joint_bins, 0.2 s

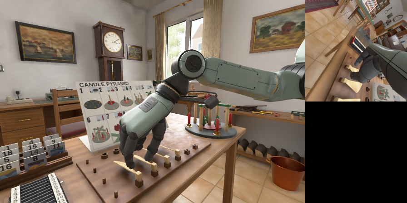R joints -76 22 82 7 -65 -35, 216 637 75, 25 6 -97, -26 96 -1, 15, tips 20 33 149, 20 80 150, 8 52 89, -13 48 80. Torso joints 670. Camera -105 724 273, 92 -35 -16, -35 -94 -1

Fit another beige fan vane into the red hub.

126 131 123 127 132 129 33 128 128 128 128 128 128 128 128 128 128 128 128 128
